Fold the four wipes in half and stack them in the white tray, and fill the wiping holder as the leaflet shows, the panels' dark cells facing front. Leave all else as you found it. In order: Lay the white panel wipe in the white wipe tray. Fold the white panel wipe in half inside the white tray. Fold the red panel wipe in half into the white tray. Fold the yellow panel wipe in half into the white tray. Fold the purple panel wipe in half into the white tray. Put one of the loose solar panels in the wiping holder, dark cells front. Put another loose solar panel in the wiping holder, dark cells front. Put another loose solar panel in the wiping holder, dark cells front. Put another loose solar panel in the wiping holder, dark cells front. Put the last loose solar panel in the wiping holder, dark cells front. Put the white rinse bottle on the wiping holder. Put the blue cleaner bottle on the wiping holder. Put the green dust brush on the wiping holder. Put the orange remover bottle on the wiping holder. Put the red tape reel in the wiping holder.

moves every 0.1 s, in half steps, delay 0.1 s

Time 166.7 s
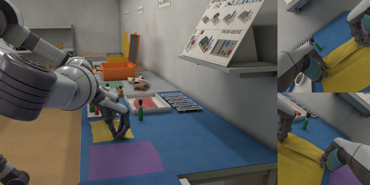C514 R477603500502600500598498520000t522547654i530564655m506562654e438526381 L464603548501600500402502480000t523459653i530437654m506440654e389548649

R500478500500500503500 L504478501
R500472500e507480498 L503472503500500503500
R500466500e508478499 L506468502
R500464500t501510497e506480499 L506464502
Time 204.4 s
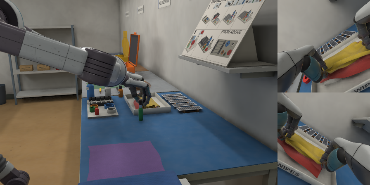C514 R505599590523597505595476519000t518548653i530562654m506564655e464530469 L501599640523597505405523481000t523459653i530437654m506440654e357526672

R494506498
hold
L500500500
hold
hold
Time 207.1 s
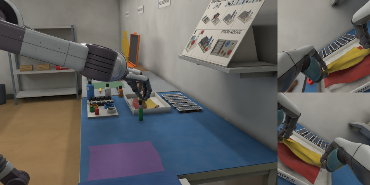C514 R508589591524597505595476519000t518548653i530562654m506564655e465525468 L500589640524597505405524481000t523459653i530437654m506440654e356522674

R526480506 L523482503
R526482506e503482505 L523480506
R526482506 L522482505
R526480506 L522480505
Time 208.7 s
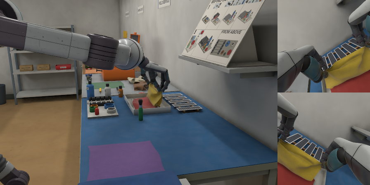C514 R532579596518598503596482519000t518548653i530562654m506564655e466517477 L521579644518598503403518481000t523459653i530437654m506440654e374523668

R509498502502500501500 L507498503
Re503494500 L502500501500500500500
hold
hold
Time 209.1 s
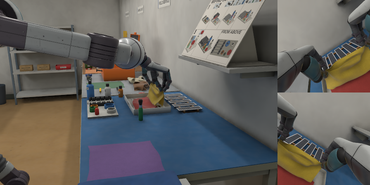C514 R533578596517598504597482519000t518548653i530562654m506564655e466516478 L522579645518598504404518481000t523459653i530437654m506440654e375523668

R500502500
hold
hold
hold
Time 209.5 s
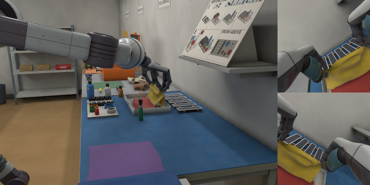C514 R533579596517598504597482519000t518548653i530562654m506564655e466516478 L522579645518598504404518481000t523459653i530437654m506440654e375523668

hold
hold
hold
hold
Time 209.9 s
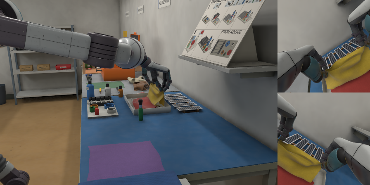C514 R533579596517598504597482519000t518548653i530562654m506564655e466516478 L522579645518598504404518481000t523459653i530437654m506440654e375523668

hold
hold
hold
hold
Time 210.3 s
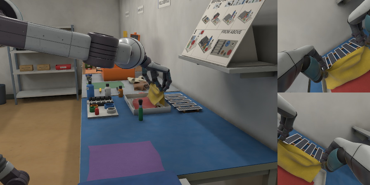C514 R533579596517598504597482519000t518548653i530562654m506564655e466516478 L522579645518598504404518481000t523459653i530437654m506440654e375523668

hold
hold
hold
hold
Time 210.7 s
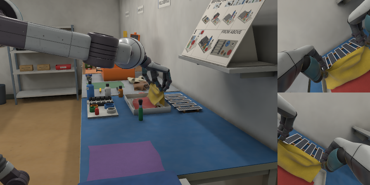C514 R533579596517598504597482519000t518548653i530562654m506564655e466516478 L522579645518598504404518481000t523459653i530437654m506440654e375523668

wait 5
R497504500 L496504499
R493508499 L491508498
R488514498 L487514497
R487516497 L484516497
R483518496 L480518496
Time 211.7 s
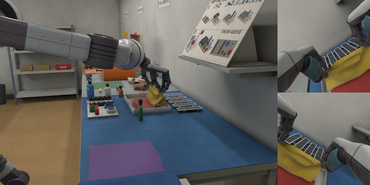C514 R532580596517598504597482519000t518548653i530562654m506564655e466517477 L520580644518598504404518481000t523459653i530437654m506440654e374523668

R481516495 L478516495
R478514495498500499500 L478514495
R477514497 L478512495
R477514497 L477514494
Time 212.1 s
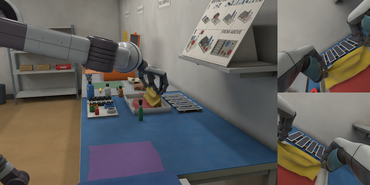C514 R528583595518598504596482519000t518548653i530562654m506564655e466519476 L516584644518598504404518481000t523459653i530437654m506440654e370524669

R478514495500500500500e500504490 L477512497500500497500
R478512495501500498500e502504491 L477512497
R479512494500500497500e499506492 L478514495
R480514496e498510493 L481514495
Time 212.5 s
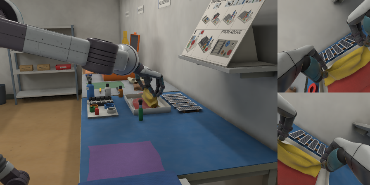C514 R523587594519598504596481519000t518548653i530562654m506564655e466521473 L511587642519598504404519481000t523459653i530437654m506440654e365524671

R483514496e498508496 L483514496501500498500
R483518496501500498500e498510493 L480516496500500497500
R483514496 L481512498500500497500
R481514498500500497500 L480514496
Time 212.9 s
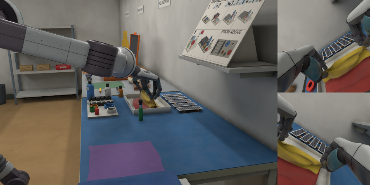C514 R519590593520598505596479519000t518548653i530562654m506564655e465523472 L507589642521598504404521481000t523459653i530437654m506440654e361524672

R481514498 L481516495501500498500
R483516499500500497500 L483514496
R484518497 L483518496500500497500
R485518496 L484518497
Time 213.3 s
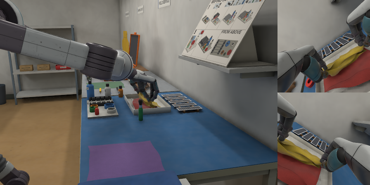C514 R515593593522597504596477519000t518548653i530562654m506564655e464526471 L503593641522598504404522481000t523459653i530437654m506440654e358524672

R485518496501500498500 L484520497501500498500
R484520497 L484520497
R484520497 L485520496501500498500
R490516497e498504499 L488516498e493496502
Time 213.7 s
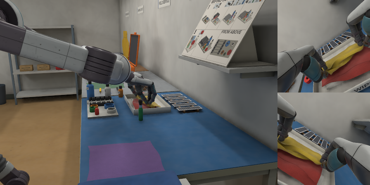C514 R512597592523597505595476519000t518548653i530562654m506564655e464529470 L500597640523597505405524481000t523459653i530437654m506440654e355525672

R493512497498500499500 L491512498
hold
R497502500
L500500500
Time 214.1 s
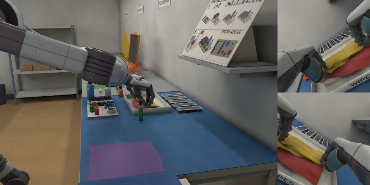C514 R511599592524597504595476519000t518548653i530562654m506564655e463529471 L498599640523597505405524481000t523459653i530437654m506440654e355525673

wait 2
R498502499501500498500 L500500500500500497500
R494502498503500497500 L497502500
R490502497501500496500 L496502499501500496500
R486502499499500494500 L496500499502500494500
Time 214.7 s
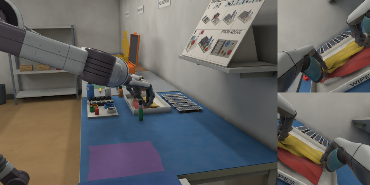C514 R510599591525597505595475519000t518548653i530562654m506564655e463530470 L498599640525597505405525481000t523459653i530437654m506440654e354525673

R484502497501500493500 L496502499501500493500
R484502497502500494500 L494504501
R490502497501500496500 L496502499501500496500
R491502498500500497500 L498502499501500496500
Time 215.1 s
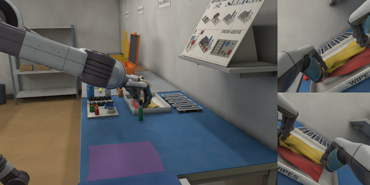C514 R507599591529595506594470519000t518548653i530562654m506564655e463531469 L497599640529596506406529481000t523459653i530437654m506440654e352526673

L498502499
hold
hold
hold
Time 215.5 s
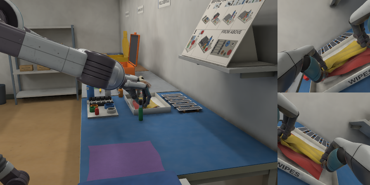C514 R506599591530595506593469519000t518548653i530562654m506564655e463532469 L497599640530595506407531481000t523459653i530437654m506440654e351526673

Rt504506498i500497499m500499499 Lt499494499i500501499m500500499
Rt503497499i500507501m500508500 Lt499501499i500492500m500490500
Rt503486500i500523502m500514499 Lt499508500i500484500m500482500
Rt503482500i500519501m500520500 Lt499512501i500481501m500478501
Ri500515499 Li500485500m500484500
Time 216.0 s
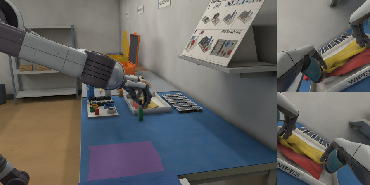C514 R506599591530595506593469519007t521544653i530571655m506571654e463532469 L497599640530595506407531481011t522460652i530429654m506430654e351526673

Lm500492500
hold
Ri500501500
hold
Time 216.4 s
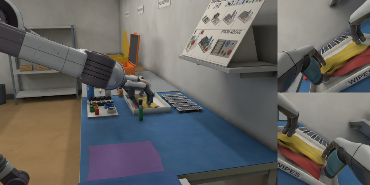C514 R506599591530595506593469519035t522530653i530586655m506585654e463532469 L497599640530595506407531481035t521470654i530414654m506414654e351526673

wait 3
R500494500 L500494500
R498486499e507488498 L497486500
R496474499e508482496 L497474500
R496468499e508482496 L496468499
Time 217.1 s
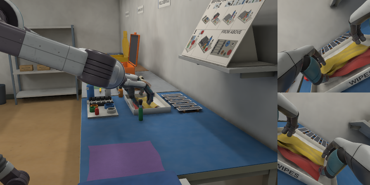C514 R506597591530595506593469519035t522530653i530586655m506586654e463531469 L496598640530595506407531481036t521470654i530414654m506414654e351525673

R497460500500500503500e508478496 L497460500500500503500
R500456500499500507500e508476496 L498458499499500507500
R504448501497500510500e510468498 L504446501498500512500
R507444501496500515500e510466500 L506444502496500515500
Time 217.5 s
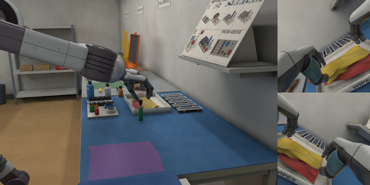C514 R505588591527596506594472519035t522530653i530586655m506586654e465526468 L496589640528596506406528481036t521470654i530414654m506414654e351521675

R509440502497500516500e512464502 L506442502497500516500
R509442502497500516500e510466500 L504444501497500516500
R507452501497500513500e507472503 L506452499497500513500
R504464501498500509500e505478504 L504464501497500510500
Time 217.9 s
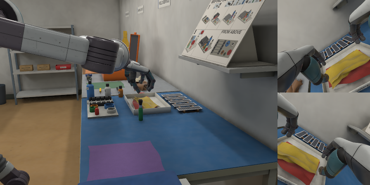C514 R507576591517599504597483519035t522530653i530586655m506586654e467519468 L497577640517598504403517480036t521470654i530414654m506414654e354516675

R502484501499500504500 L502484501
L502494501
hold
hold
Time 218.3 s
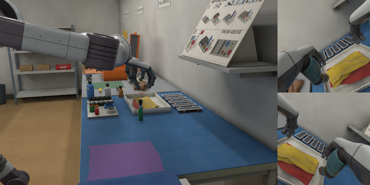C514 R507573591514599503597486519035t522530653i530586655m506586654e468516468 L497573640514599503403514480036t521470654i530414654m506414654e356514675

R497492485499500502500t500498501i500502500m500503500 L497494485500500503500t500501500i500499501m500499500
R492486468498500506500t500494501i500506500m500506500 L492488468499500504500t500505500i500495501m500495500
R490480448498500509500t500491500i500509500m500509500 L489480450498500509500t500508500i500492500m500492500
R488478436498500512500t500490500i500510500m500510500e507486441 L486474437498500512500t500510500i500490500m500490500
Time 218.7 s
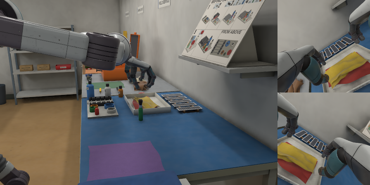C514 R506571587511599502597488519044t521526654i530590655m506590654e468515465 L496572636511599502403512480042t521473654i530411655m506411654e357515675

R487472430497500513500t500489500i500510500m500511500e506480435 L486470432498500512500t500511500i500490500m500489500
R485472429497500513500m500507500e504482434 L484472431497500513500t500509500i500492500m500492500
R485478426498500512500e500488430 L487478427498500512500
R487486420498500509500e496492425 L488486423500500510500
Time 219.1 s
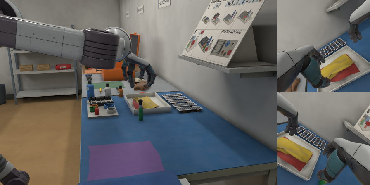C514 R502566570503600501598497520067t521514653i530601655m506602654e469512448 L492566619502600500402502480067t521486654i530398655m505398654e365516673

R492492414e491492418 L491492413
R493500407e486496412 L492500408
R494502405e483498409 L493502407
R493504407e481498410 L493504407e551524475
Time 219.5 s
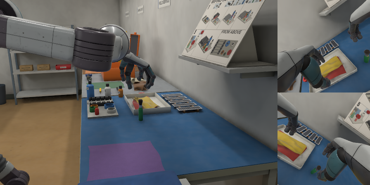C514 R500565553501600501598499520068t521514653i530602655m506602654e467511434 L490565603500600500402500480068t521486654i530398655m505398654e372519670

R493502407e475496410 L493502407e554524472
R493500407e471492409 L493500407e555524467
R493504407e466494411 L491504406e556528463
R493504407e464494411 L493502407e558528460
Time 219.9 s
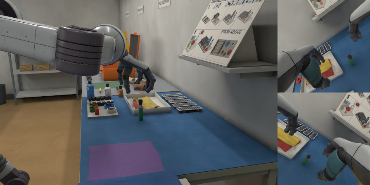C514 R499565533501600500598499520068t521514653i530602655m506602654e462510415 L488565583500600500402500480068t521486654i530398655m505398654e383525664

R493502407e460492413 L493502407e561528457
R493502407e457492414 L493504407e562528452
R493502407e451490414 L493502407e560526448
R493502407e447488416 L493502407e561526444
